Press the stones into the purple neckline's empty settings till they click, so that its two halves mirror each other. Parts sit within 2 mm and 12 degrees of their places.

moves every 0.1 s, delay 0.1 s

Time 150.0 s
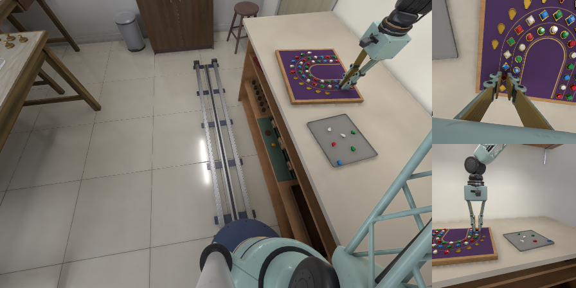C562 R656645410500600500496500600015e611489326

R500500500
hold
R501499500
R500494500
R500488499500499500500
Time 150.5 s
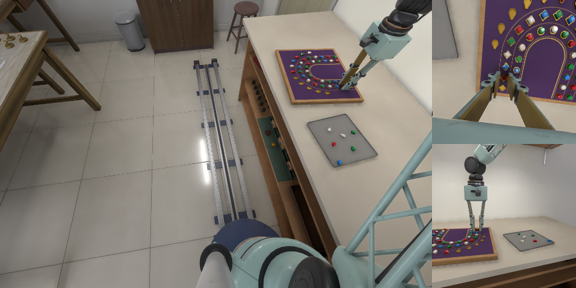C562 R656644410500600500496500600023e611489326

R498484491500494500500
R497485480500488500497
R496491468500483500500
R495496459499479500500
R493500452499477501500
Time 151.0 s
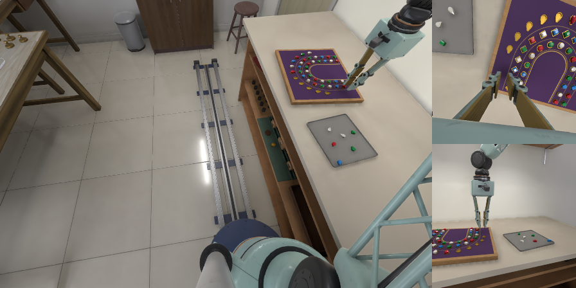C562 R654638395501600501468499595020e609479317

R492500449499476501500
R492500447499476500500
R492501447498477500500
R492502447498477500500
R493505448497477501500
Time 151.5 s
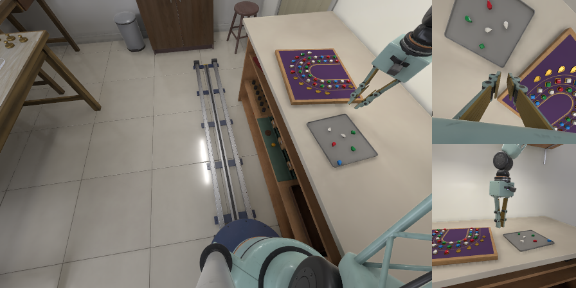C562 R651639370501600503434499575020e607467301

R493508451497477501500
R494511456498477500500
R494511463498479500500
R496510471498483500500
R497508481498488500500
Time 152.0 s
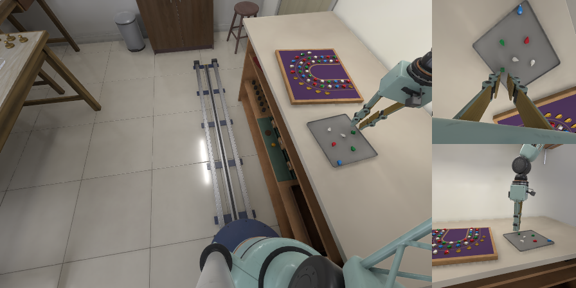C562 R647644347501600502409500542020e607462292

R499505488498493500500
R500503495498497501500
R500501499
R500500501499500500500
hold
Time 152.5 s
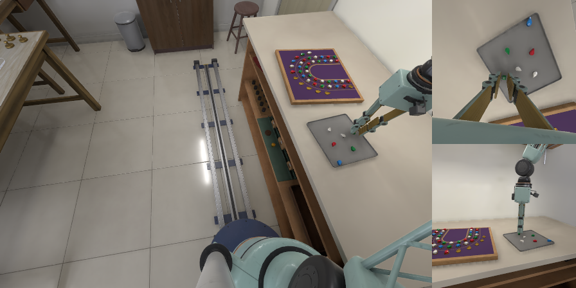C562 R647645345500600500407500537020e608462292

hold
R500505500500499500500
R500509500500498500500
R500511500500498500500
R500508500
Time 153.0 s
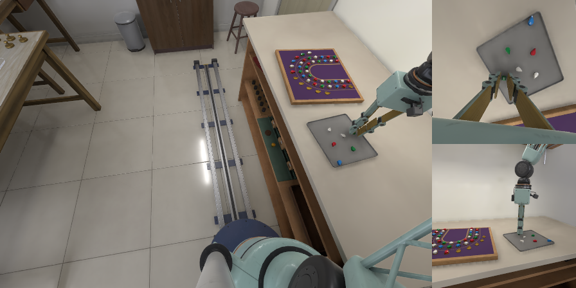C562 R647649345500600500406500535020e609464294

R500505500
hold
hold
R500500500500500500480
R500500500
hold
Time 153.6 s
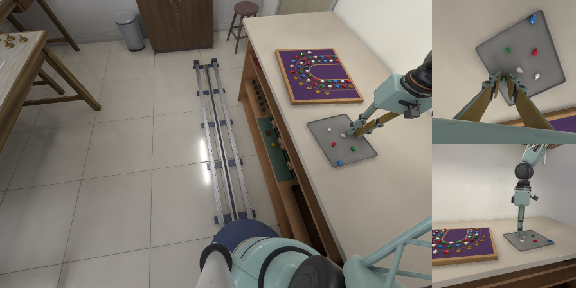C562 R647649345500600500406500535017e610465295

hold
hold
hold
hold
hold
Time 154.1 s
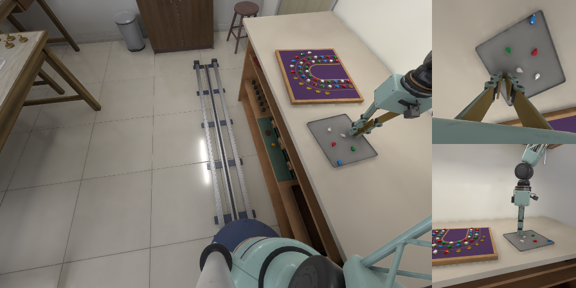C562 R647649345500600500406500535011e610465295

R500493500
R500487502500499500500
R502483509500494500500
R506484519500488500500
R510484531499482500500
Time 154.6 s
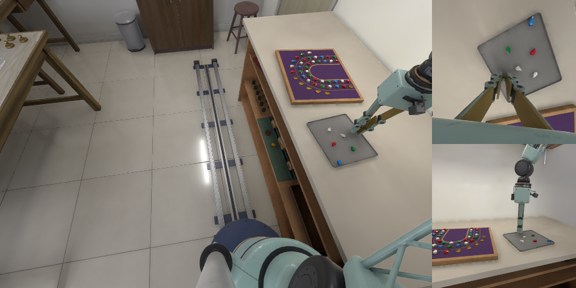C562 R648643349500600500404500527011e608462293

R513486541500478500500
R515490548500476500500
R515492550501476500500
R516496552502476499500
R516499552502475499500
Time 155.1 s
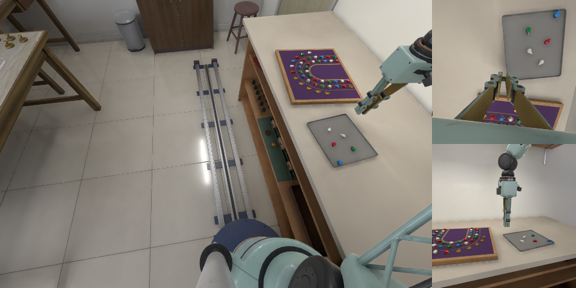C562 R655637370499600498401499489011e610470304

R516501553502475499500
R516501552502476499500
R516501549502476499500
R514502545502476500500
R511505538502478500500
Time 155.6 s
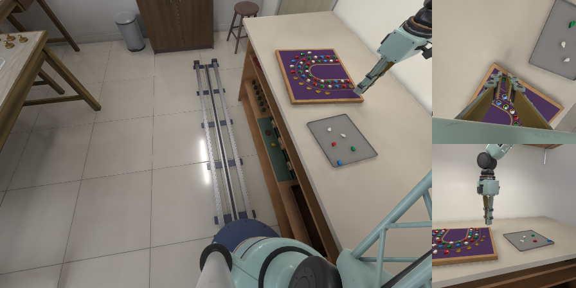C562 R664637399499600498418498442011e614484319

R509508530503482499500
R506509520503488499500
R504507511502492499500
R502505505
R501504501
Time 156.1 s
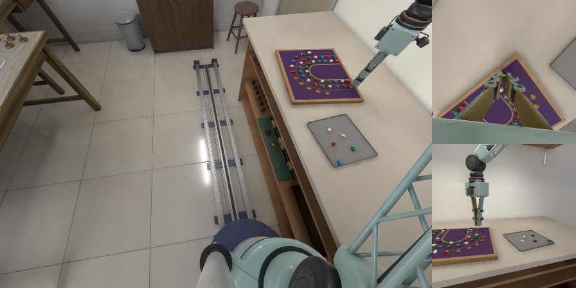C562 R667640409500600500432500427011e616491325

hold
hold
hold
hold
R499505500
R499509500
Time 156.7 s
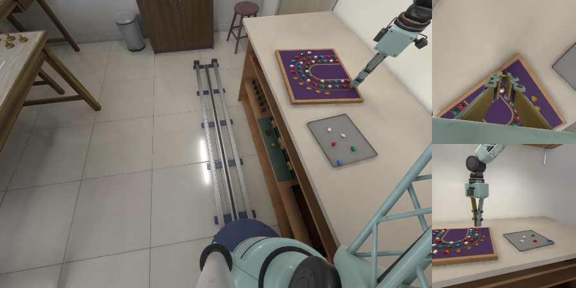C562 R667642409500600500432500427011e617491325

R500509500
R500505500
R500503500
R500504500
R500506500
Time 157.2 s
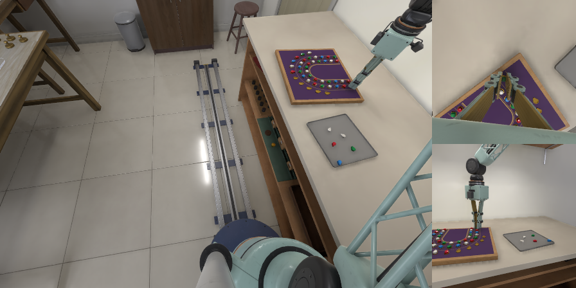C562 R667645409500600500432500427011e617492326

R500509500
R500512500
R500516500
R500519500
R500522500
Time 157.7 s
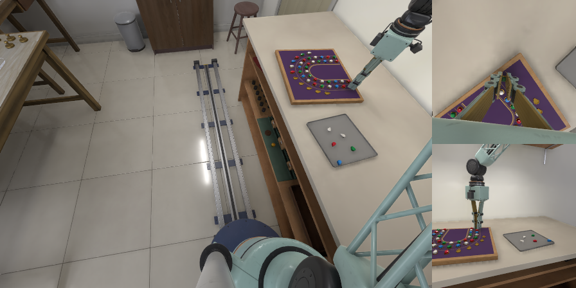C562 R667645410500600501432501427011e618493327

hold
hold
R499512500
R499502500499500500510
R499500500499500500507
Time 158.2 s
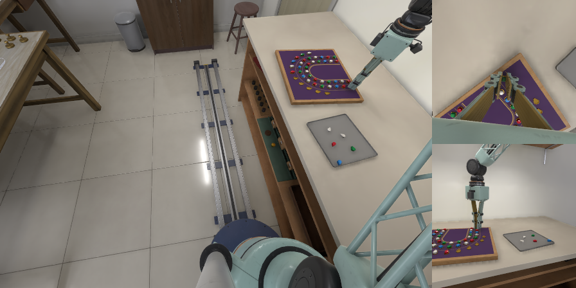C562 R667645409500600501432501427011e617493326

hold
hold
R501499500
R501494500
R499488499500501500500
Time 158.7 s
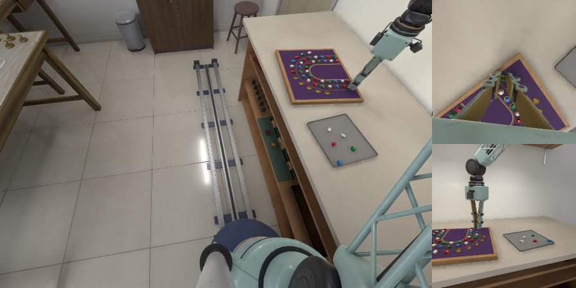C562 R667644409500600500432500427018e617492326

R494483492500506500500
R488484484500511500503
R482490475500517500500
R476497469500521500500
R472500463500522501500
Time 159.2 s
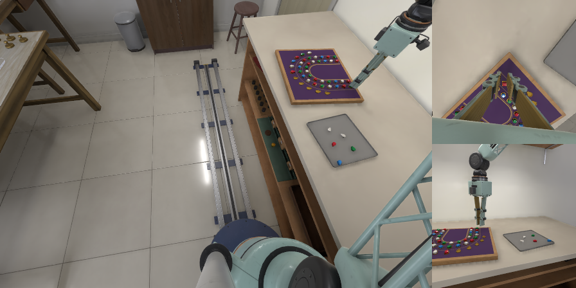C562 R661638401501600501419501441021e611482318

R470500460499522501500
R469500459499523501500
R469500460499523501500
R469499459498522501500
R469500459498522502500
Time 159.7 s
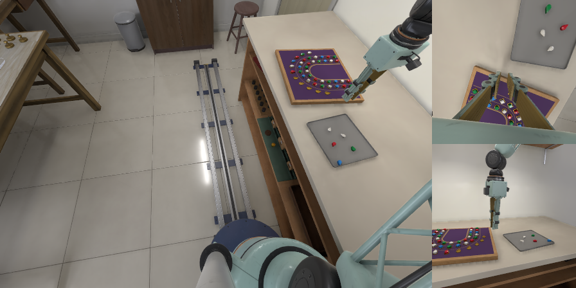C562 R645638380502600502402502480021e602468306

R470503460498523502500
R471505459498523502500
R472508462498522502500
R474511465498522501500
R478511471499520501500
